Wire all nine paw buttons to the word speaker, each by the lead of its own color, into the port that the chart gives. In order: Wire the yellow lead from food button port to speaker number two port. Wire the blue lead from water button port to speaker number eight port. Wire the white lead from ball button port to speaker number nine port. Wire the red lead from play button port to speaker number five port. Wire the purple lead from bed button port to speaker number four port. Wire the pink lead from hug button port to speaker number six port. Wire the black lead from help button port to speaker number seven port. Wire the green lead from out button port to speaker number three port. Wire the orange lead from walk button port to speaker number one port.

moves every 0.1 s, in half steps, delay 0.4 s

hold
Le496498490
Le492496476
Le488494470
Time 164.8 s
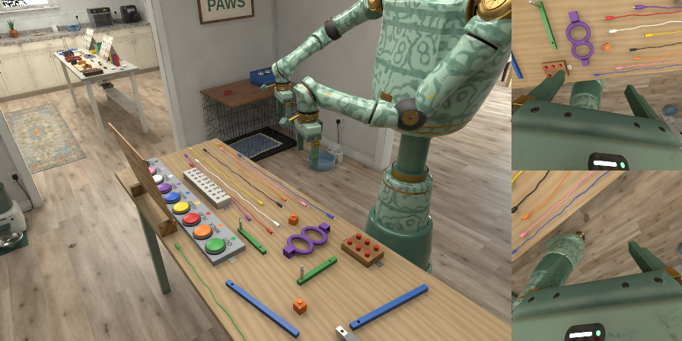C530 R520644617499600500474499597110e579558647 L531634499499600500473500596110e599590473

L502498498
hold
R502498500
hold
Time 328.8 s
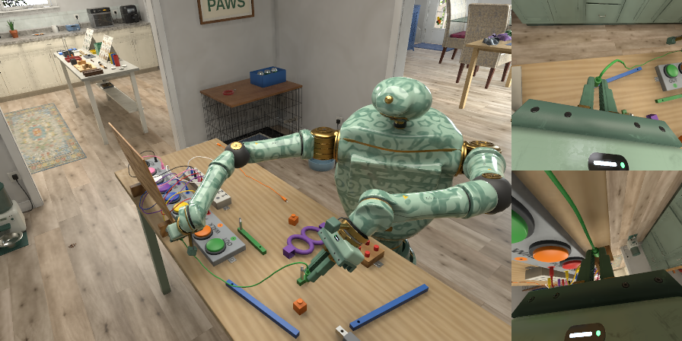C530 R421691478460578548417491445010e474635514 L520654392431570481473500596011e628619417

R522442486468520500500 L522496498500492498500
R522444484468520500500 L524496496500492500500
R524444484468520498500 L528496494500492500500
R526446482470520498500 L532494492500490500500e526478498
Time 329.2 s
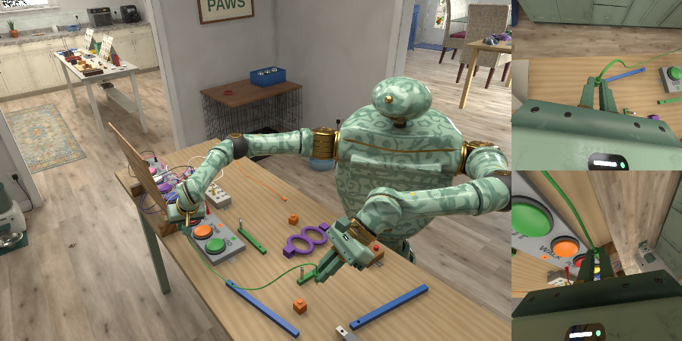C530 R426679474467588533410481461010e473630521 L525653391433570477468500595011e633617416

R528448482470520498500 L536494492500488500500
R530450482468518498500 L538494492500486498500
R534454482468518498500 L540494494500486498500
R538458480468520498500 L542494492500486500500
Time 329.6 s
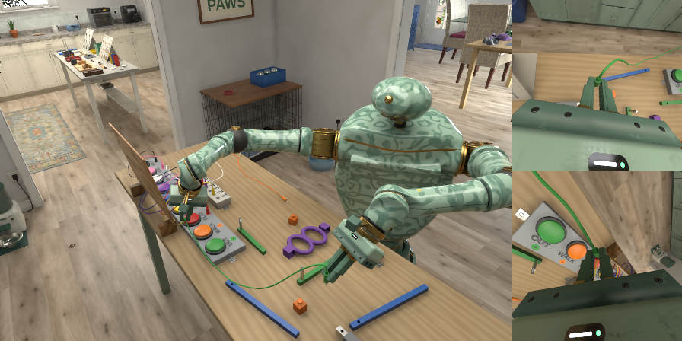C530 R431667470471595515405474481010e473627527 L531653390434570473462500592011e638614415

R542462480468520498500 L544494492500484500500
R548466478468518500500 L544494492500484500500
R552472478468518500500 L546492492500484500500
R556476474468518498500 L548492490500484498500
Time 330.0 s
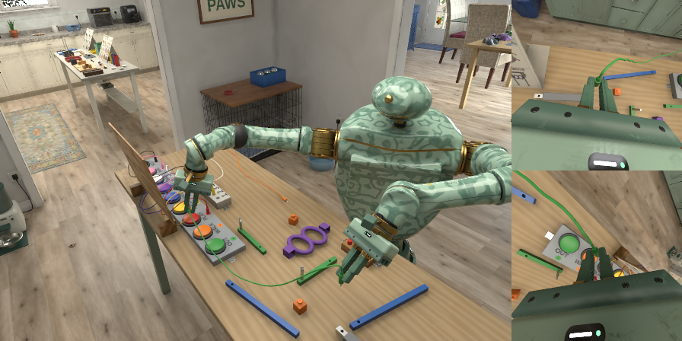C530 R438655465473596494404473504010e473626534 L540651388438570465451500587011e646608414

R562482474468518498500 L550494488500482498500
R568488474468518498500 L552494490502482500500e532476508
R574494472468518498500 L556492490500482500500
R576496472468518498500 L556492490500480498500
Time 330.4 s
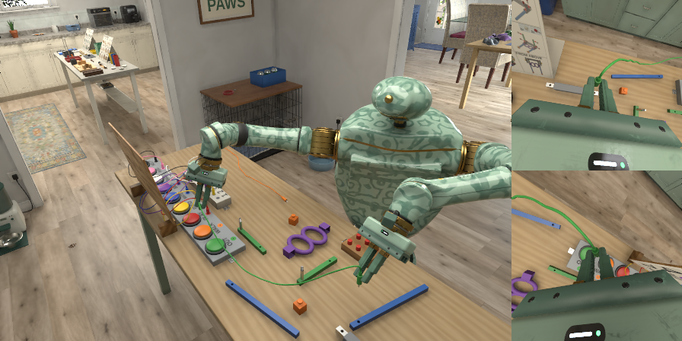C530 R450649460470592475406476525010e474627540 L550650385443570458441500581011e653604414

R578498472468518498500 L556492488500480498500
R580500472468518498500e502494498 L556492490500480498500
R578500472470518498500e502488490 L554492490500482500500
R566498478474514498500e500488484 L544494492500484500500
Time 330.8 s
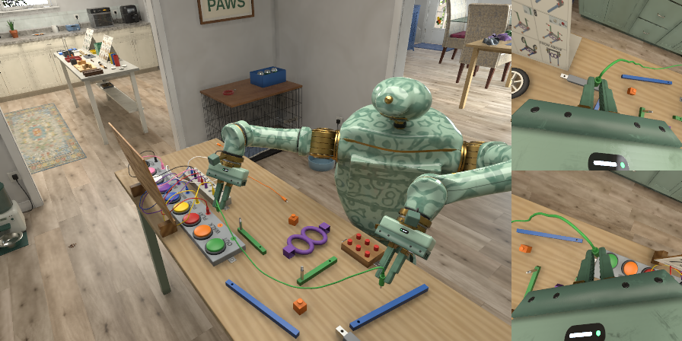C530 R463647454466585460410484541010e474629542 L560649383448570451432500573011e659600416

R548500484480510498500 L534498492500488498500
R524500492490506498500 L516496498
R508498498 L506496500500498500500
hold
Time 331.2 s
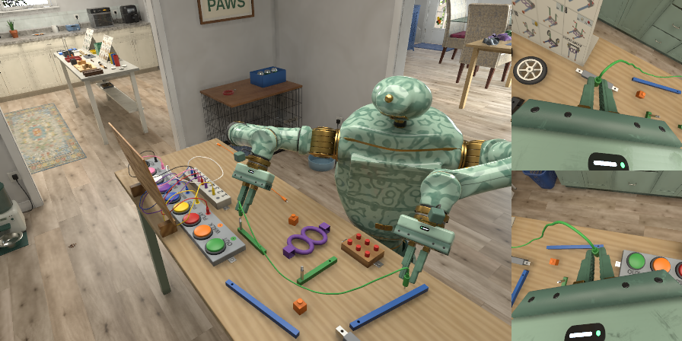C530 R480647448460574446417496556010e474628541 L572647381456570445422500562011e667596418

hold
R500500502
L500498502
hold
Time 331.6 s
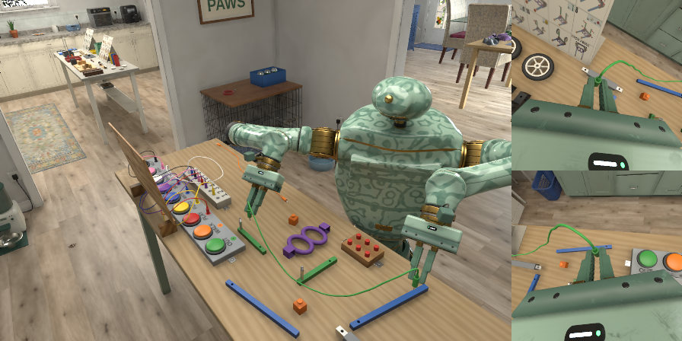C530 R485647446459571443419500559010e474627539 L575647380458571443419500559011e669595418

hold
hold
B499497494
B496493482
B493488469
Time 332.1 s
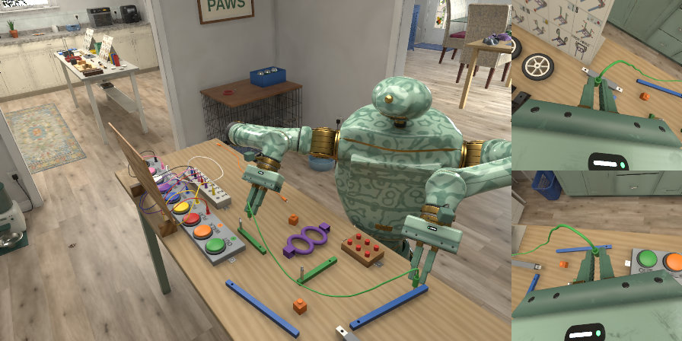C530 R485647447459571443419500559010e474627539 L575647380458571443419500559011e669595418

B491483457
B488479446
B486475438
B484473431
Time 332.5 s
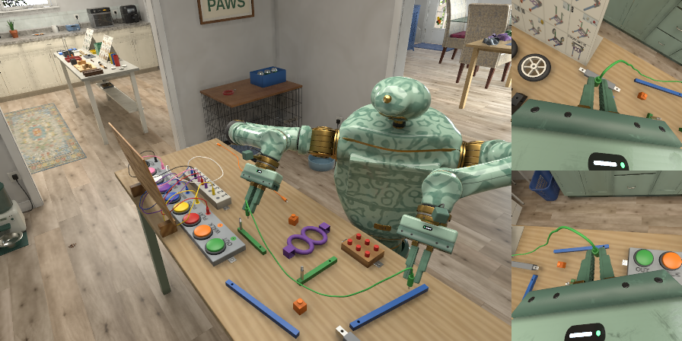C530 R480647453456571445421500562010e472627549 L568647383456571445422500562011e661595418

B483472427
B483471426
B483471428
B485473432
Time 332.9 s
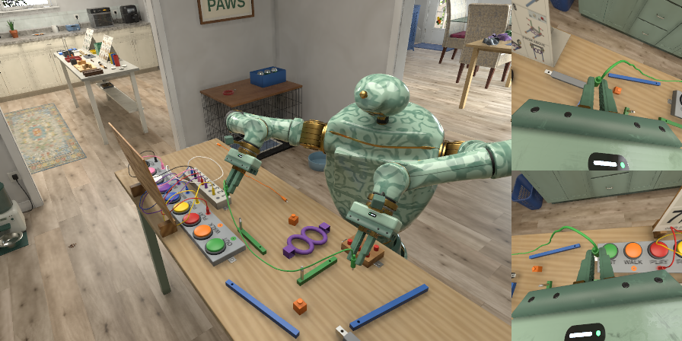C530 R464647481449571451431500572010e470627574 L541647399449571452431500573011e640595420

B487476439
B488480448
B491484460
B494489472
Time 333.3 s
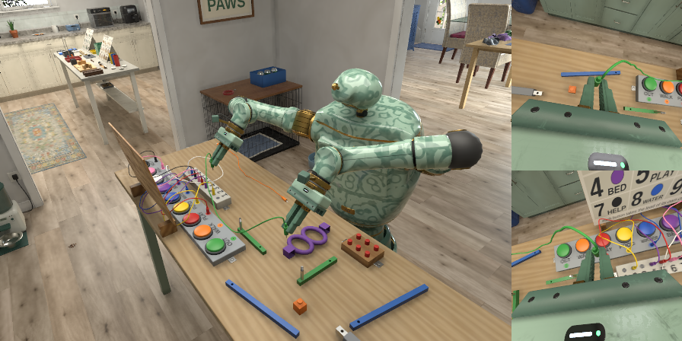C530 R448647528439571464449500586010e475627618 L505647431439571464449500586011e607595430

B497494485
B499496496
B498492500
B497485501
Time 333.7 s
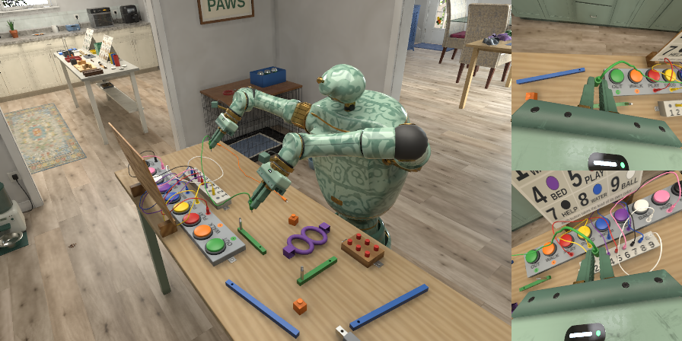C530 R443647564434571474463500593010e484627647 L484647459434571474464500593011e584595441

B496477501
B494470500
B493464500
B493459501
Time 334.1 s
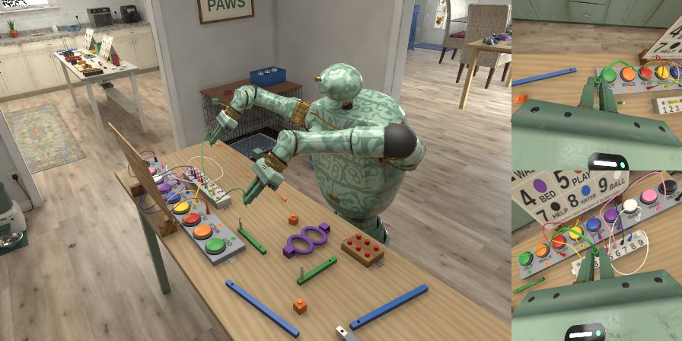C530 R443647570434571476466500594010e485627654 L481647464433571476466500594011e580595444

B492455501
B490452500
B490450500
B490450500
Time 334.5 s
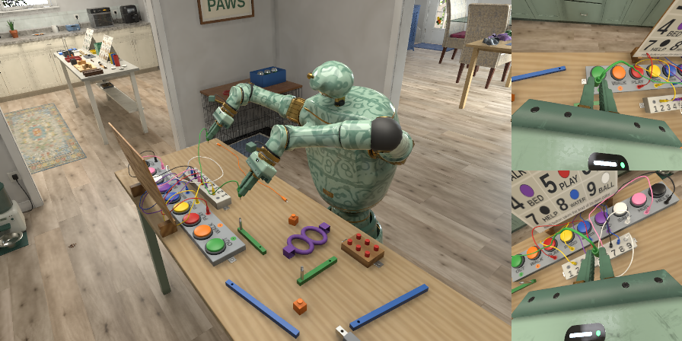C530 R437647582434571476466500594010e480627665 L475647476433571476466500594011e575595456

B491451500
B491453500
B491456500
R502498500 B493461500
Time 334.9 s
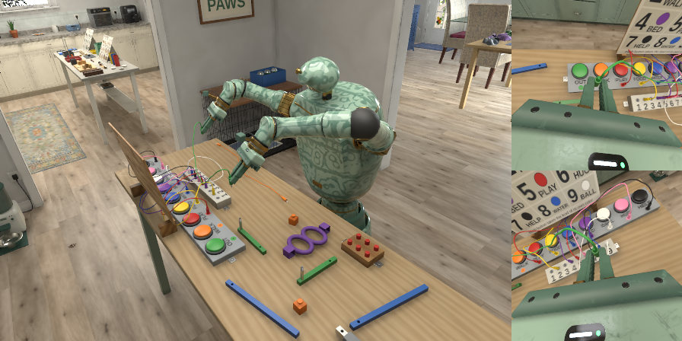C530 R429647601434571476466500594010e471627684 L467647496433571476466500594011e566595475

B494467500
B495474500
B496481500
B498488500
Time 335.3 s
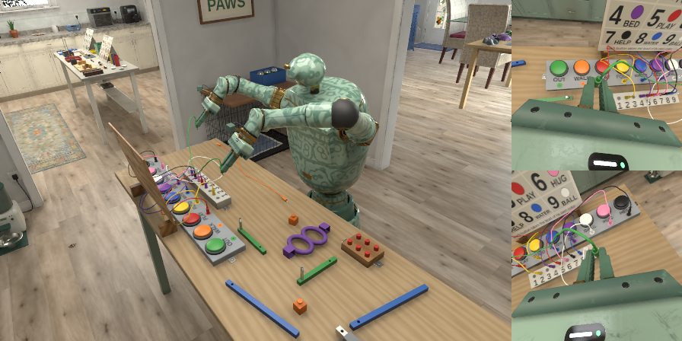C530 R419647623434571476465500594010e461627707 L457647517434571476466500594011e556595498

hold
hold
hold
hold
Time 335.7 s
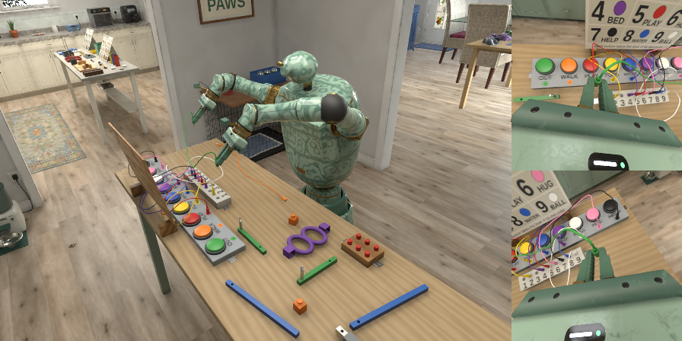C530 R415647632434571475465500594010e458627714 L453647526434571476466500594011e552595505

hold
hold
hold
hold
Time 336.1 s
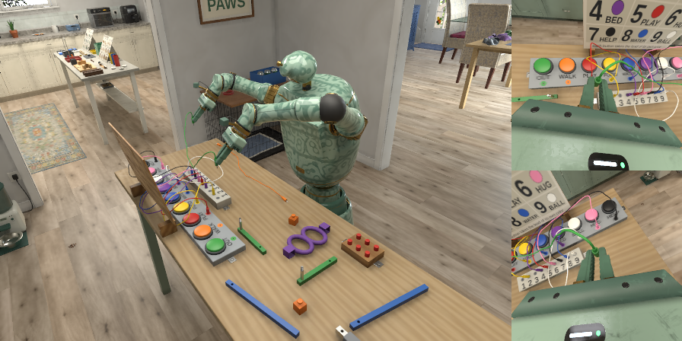C530 R414647632434571476465500594010e457627715 L452647527434571476466500594011e552595506

hold
R500500470500496500500 L506500482
R500500438500492500500 L512500462500498500500
R500498410500488500500 L516500444500496500500
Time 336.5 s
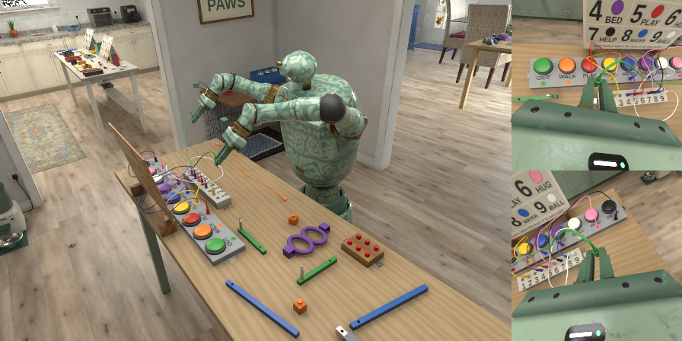C530 R414647632434571476466500594010e457627715 L452647527434571476466500594011e552595506

R500498398500484500500 L520500436500494500500
R500500394498484502500 L520500436
R500498392498484502500 L520500434500496500500
R500498390498484500500e472474412 L520500434500494500500
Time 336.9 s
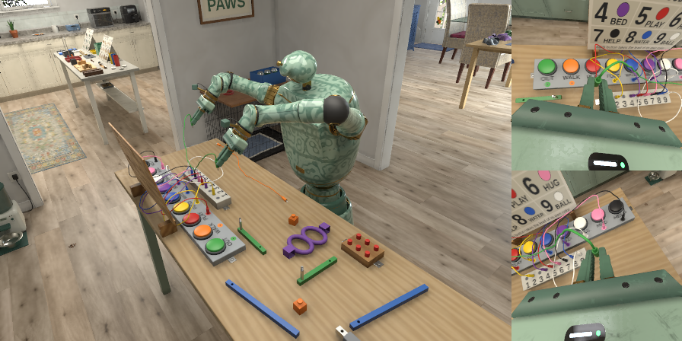C530 R414647623435571473462500592010e453624710 L454647521434571475465500594011e554596504

R502498390498484500500 L520500434500494500500
R502498392498484502500 L520498436500496500500
R500498392498484502500 L520498436500496500500
R498498392498482502500 L520500434500494500500
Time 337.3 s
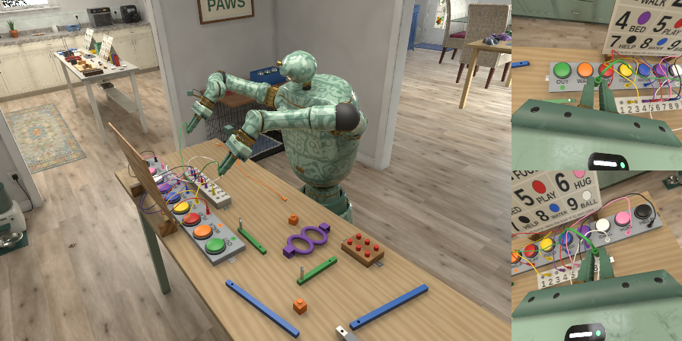C530 R413647600438571466451500587010e444618692 L458647506435571473462500592011e561600499

R500500392498482500500 L520500434500494500500e524512490
R498502392498484500500 L516502428e522510492
R496506394498486502500 L508506426498496502500e510520490
R488518398498490502500 L484522438500494502500e480524494
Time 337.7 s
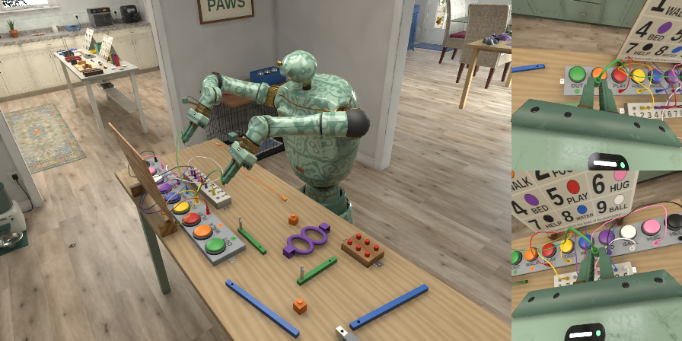C530 R413647576443571459442500581010e440614672 L462647492436571471459500591011e568604495

R484532408498494502500 L460536460500496500500e454520502
R492546432 L452556488498504500500e450524502
R512554462 L460570510498508502500
R544552504500502502500 L488560522500510502500
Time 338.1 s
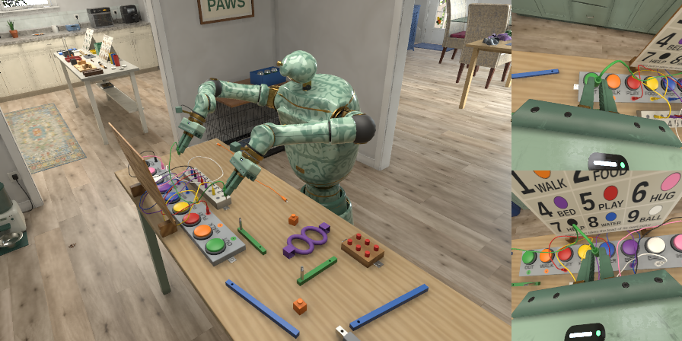C530 R411650549448571453433500574010e440617647 L463650475437571468455500589011e570609492

R570548540500504500500e490502530 L514546524500512500500
R578544558e490494538 L524536522500512500500
R578544560500504498500e490502536 L524538520500510500500
R574548556502504498500e492508526 L528548522500512500500
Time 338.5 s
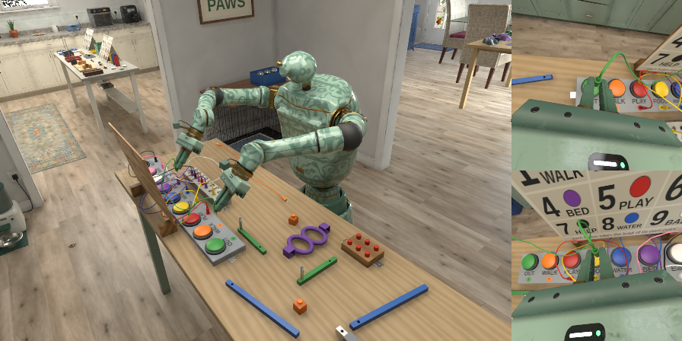C530 R414661540448571452432500574010e441623639 L455663474436571471459500591011e563615492

R566552550e494512516 L532562524502514500500
R550558538502504500500 L528566520502512502500
R534562528 L520568514500508500500
R520552516 L510554508500504500500
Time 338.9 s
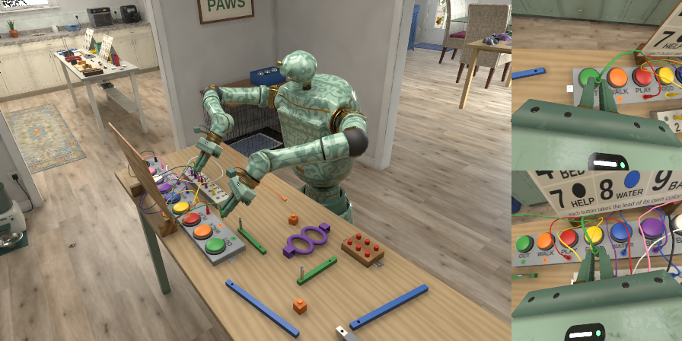C530 R429670551447570453434501575010e440623645 L460671478434571475466501594011e567618491

R512536510 L506536506500502500500
R508520506 L504518504
R504510504 L502510502
hold
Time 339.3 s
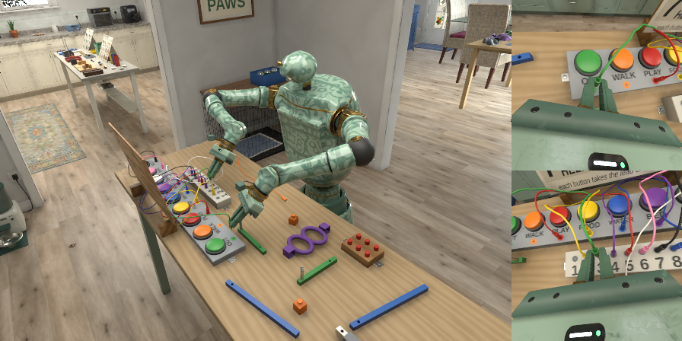C530 R439683558446571454435500576010e438627647 L465686481432571481473500596011e571625488

hold
hold
hold
hold
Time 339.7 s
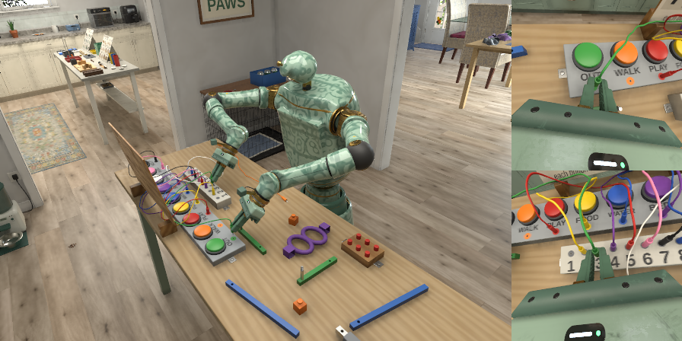C530 R440687558446571454435500576010e438631646 L465690482432571481474500596011e571628488

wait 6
L504498502
hold
hold
hold
R496504494 L500502500
R488508490 L500504498
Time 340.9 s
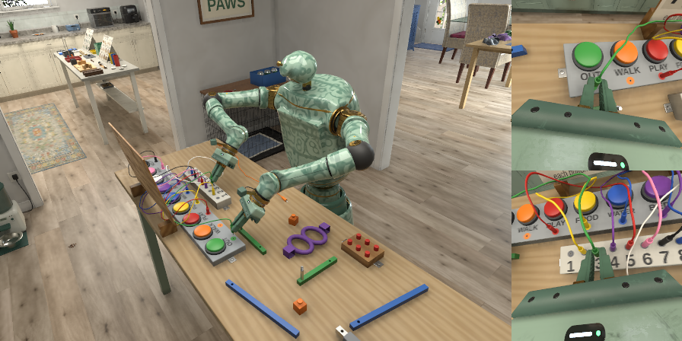C530 R440687558446571454435500576010e438631646 L466690482432571481473500596011e572628488

R486510488 L500506498
R488510488 L500506498
R494510492 L502508500
R498512498 L502512500
R500514500 L502512500
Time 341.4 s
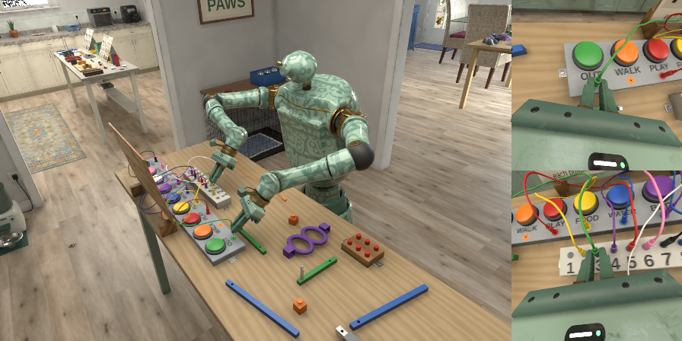C530 R438688557446571455435500576010e438632646 L465690482432571481473500596011e571628488

R500514500 L500514502
R502514502 L500516502
R502518502 L502520502
R502522500 L502522502
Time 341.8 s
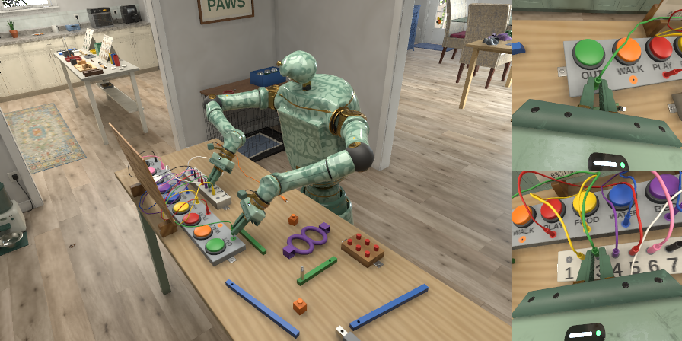C530 R437691555446571454435500576010e438634645 L465693481432571481474500596011e571630488

R502522500e500506498 L504522502
R502520500 L502520502
R502514500 L502518502
hold
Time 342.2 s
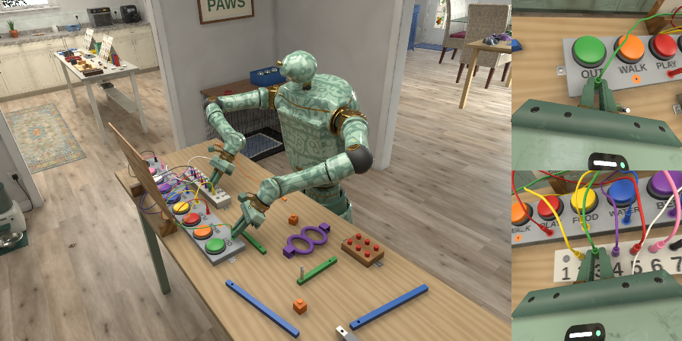C530 R436694555445570454435500576010e439636644 L465696481431570481473500596011e571632488

hold
R502506500 L502506502
R502500502502500496514 L502500502502502496515
R502500502502500496510 L502500502502502498510
L502500502500500498500
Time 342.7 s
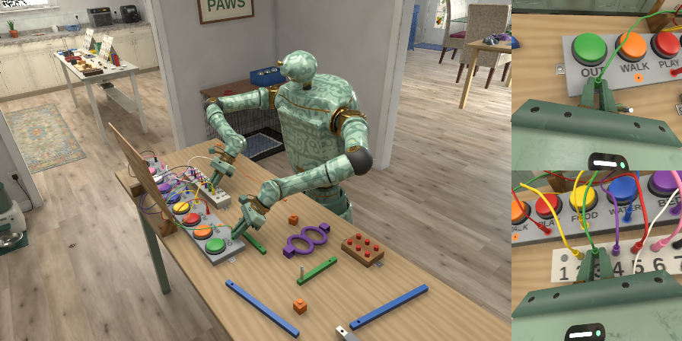C530 R436695555445569454436500576010e439637644 L465697481431569481473500596011e571633488

hold
R502496502 L502496502
R510488508 L512488504
R520472518 L524472508e524478498
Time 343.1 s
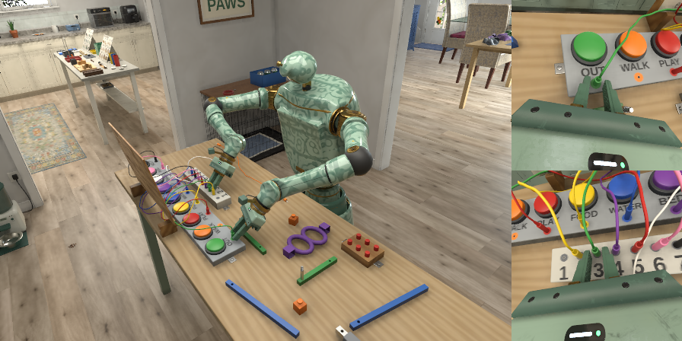C530 R436695556446571454436500576020e439637644 L465698481431570482474500597021e571633487

R528444526 L536444510
R534424528 L542422512
R530428524 L538428510
R522444518 L526444508
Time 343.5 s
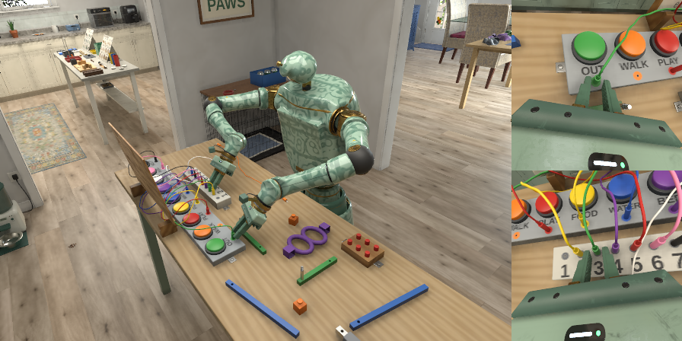C530 R438694557446571455436500576020e438636645 L467696482432571481474500597021e572632487

R510470510 L512470506
R502490504 L504490502
hold
hold
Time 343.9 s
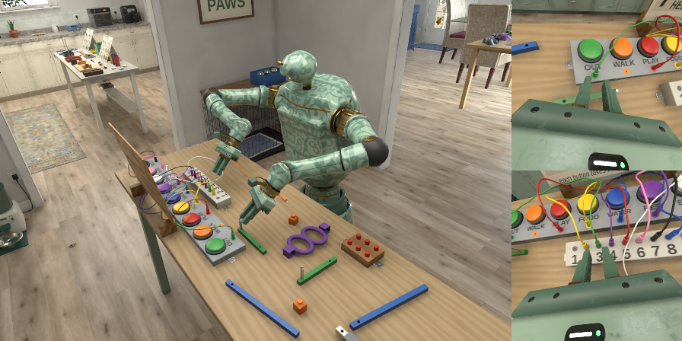C530 R445678563446571454435500576020e438625649 L476680484432571481474500596021e583624487

hold
R502488500e502494502 L500488502e504504500
R502472500500500502500e504492506 L502472502500500502500e510506502
R504458502e508486510 L504458502e512498504
R504450502e510480512 L504448502e508490506
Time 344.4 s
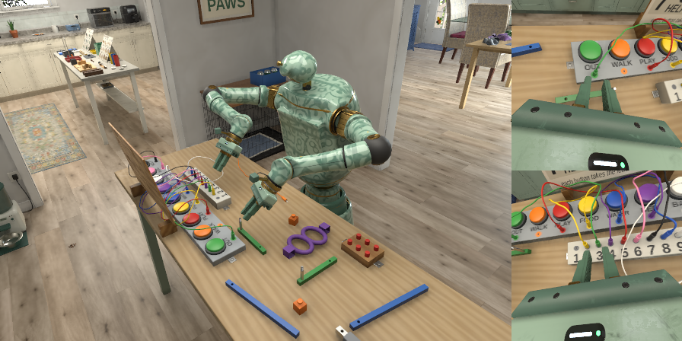C530 R445677563446571454435500576020e438624649 L476679484432571481474500597021e584624487

R500446502498500500500e510476512 L500444500e506486508
R500454502e510478510 L500452500e504484508
R500460500e510478508 L500460500e502480508
R502460500e510478506 L500460502e502478508
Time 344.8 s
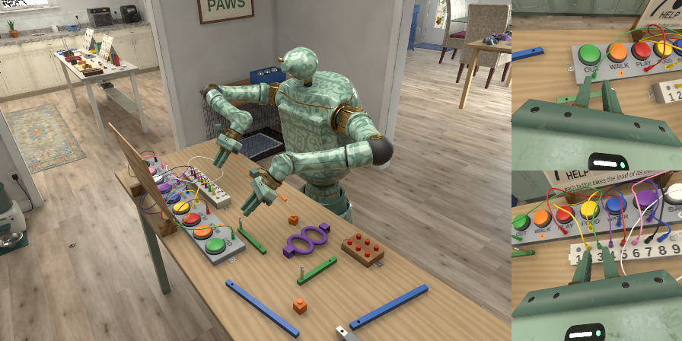C530 R445671563446570454435500576020e440622650 L476673485431570481474500596021e586624488

R502462500e510480506 L500462502e502482508
R500464500e510480506 L500464500e500482508
R500466500e510482506 L500466500e500482508
R500466500500500500500e510488504 L500468500e500486508
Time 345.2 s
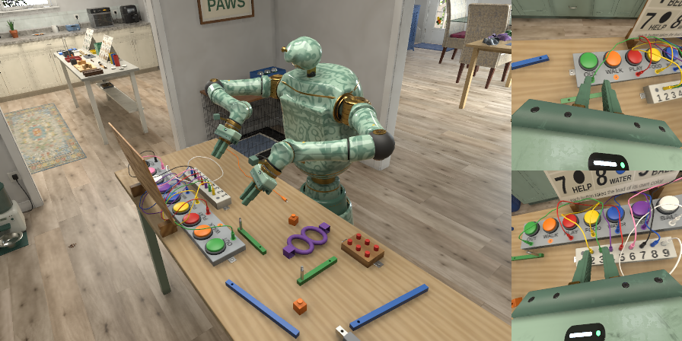C530 R445660563446570454436500576020e442617652 L476662484431570481474500596021e587620489

R500474500e510496504 L500476500e498494510
Re508508504 Le498504508
R500500500500500500500
L500500500500500500500
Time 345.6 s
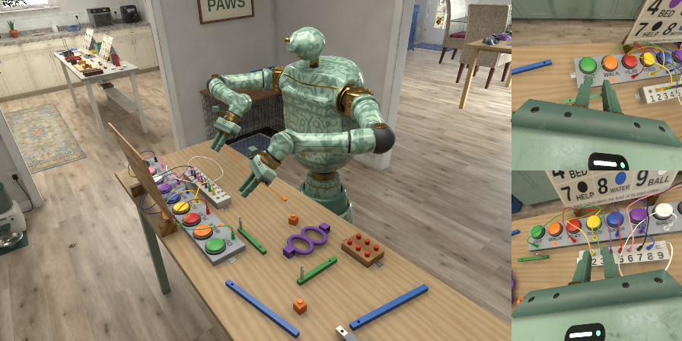C530 R445652563446570454435500576020e444612653 L476654484431570481474500596021e587616491

hold
hold
R500504522508494500500 L508504512496506492500
R498512542518488498503 L514512524494512484503
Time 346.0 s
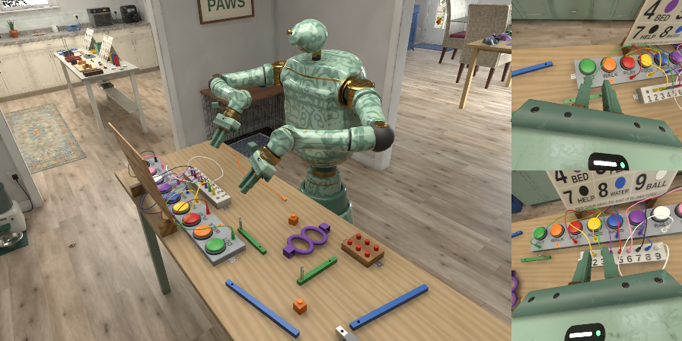C530 R445649563446571454436500576020e446613654 L476652484431570481474500596021e587615493

R494520558524484498500 L518518534492514478500
R494524568526480498500 L522522538490516476500
R496524572528480496500 L524522538488518474500
R496524572530480496500 L524522538488518472500
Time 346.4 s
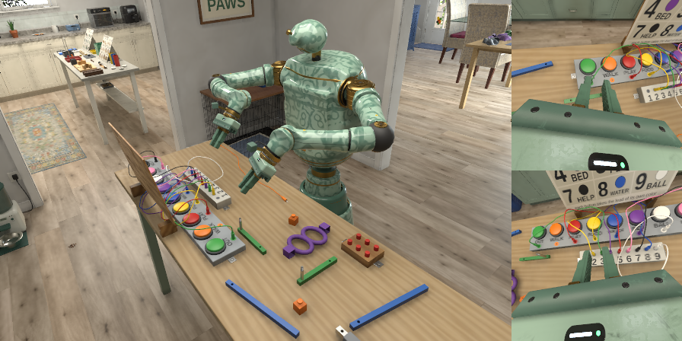C530 R445650564447572455434498575020e445612655 L477652485433572482475502597021e586615492

R494526572530480498500 L524522538490518472500
R492526574530480498500 L524522538490518474500
R492524574530480498500 L526522538490518474500
R494524574530480496503 L526522538490518472503
